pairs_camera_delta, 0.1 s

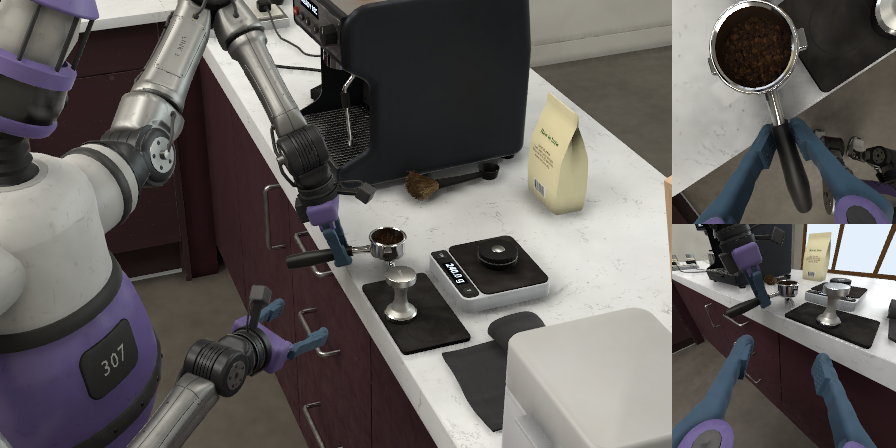R -60 154 1729, 51 -22 83, 79 49 -36, 71. L 11 51 1932, 31 82 48, -3 51 -86, 15. Camera 1067, -2 -86 -51

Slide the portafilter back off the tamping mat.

R: position x=+0 y=+0 z=+0 rotation rx=+0.1 ry=-0.1 rz=+0.0 | L: position x=+1 y=-8 z=+9 rotation rx=+0.2 ry=+7.2 rz=+4.3 grip=-15
